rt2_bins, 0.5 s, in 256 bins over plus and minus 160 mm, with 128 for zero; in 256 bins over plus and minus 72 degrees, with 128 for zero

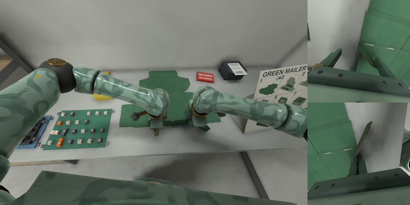R 417 -141 42, 10 1 -99, -98 -16 -10, 3. L 397 25 33, 11 1 -99, 98 15 11, 100. Base. Head 6 54. Camera 140 8 559, 58 6 -81, 11 -99 0

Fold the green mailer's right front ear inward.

0 128 128 128 128 128 128 255 141 125 134 128 128 128 117 128 128 128 128 128
